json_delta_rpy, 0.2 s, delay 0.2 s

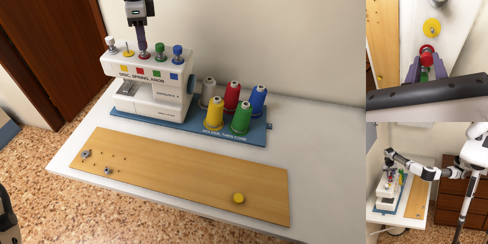R 751 224 280, 0 0 -100, 75 66 0, 25. Base. Camera 342 -194 588, 54 37 -76, 55 -83 -1

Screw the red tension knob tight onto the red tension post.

{"arm": {"rotation": {"roll": 0.0, "pitch": 0.0, "yaw": -23.9}, "grip": 0.00}}
